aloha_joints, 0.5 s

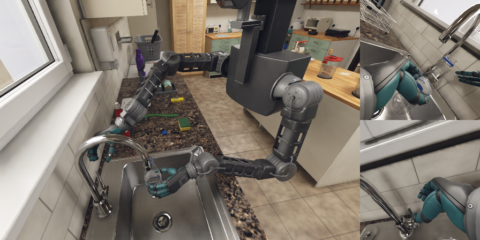R joints 100 7 -117 59 -124 36 -46, 793 32 176, 42 62 -67, 83 -56 0, 45, tips 15 17 124, 21 77 125, 4 77 125, -12 78 122. L joints 5 12 -15 109 -7 -35 101, 632 141 82, 68 -68 -26, -71 -71 1, 56, tips 15 -11 124, 21 -82 125, 4 -82 125, -12 -82 121. Torso joints 376. Base. Camera 709 564 648, -35 -74 -57, -89 45 -3
[0.091, 0.203, -0.260, 1.900, -0.127, -0.605, 1.765, 0.58, 0.015, -0.011, 0.124, 0.021, -0.082, 0.125, 0.004, -0.082, 0.125, -0.012, -0.082, 0.121, 1.747, 0.130, -2.046, 1.033, -2.171, 0.624, -0.811, 0.47, 0.015, 0.017, 0.124, 0.021, 0.077, 0.125, 0.004, 0.077, 0.125, -0.012, 0.078, 0.122, 0.376, 0.000, 0.000, 0.000]

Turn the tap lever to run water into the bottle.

[0.103, 0.180, -0.261, 1.873, -0.220, -0.614, 1.836, 0.43, 0.017, -0.038, 0.120, 0.021, -0.066, 0.124, 0.004, -0.074, 0.124, -0.012, -0.079, 0.122, 1.748, 0.131, -2.046, 1.033, -2.170, 0.624, -0.813, 0.47, 0.015, 0.016, 0.124, 0.021, 0.077, 0.125, 0.004, 0.078, 0.125, -0.012, 0.078, 0.122, 0.376, 0.000, 0.000, 0.000]
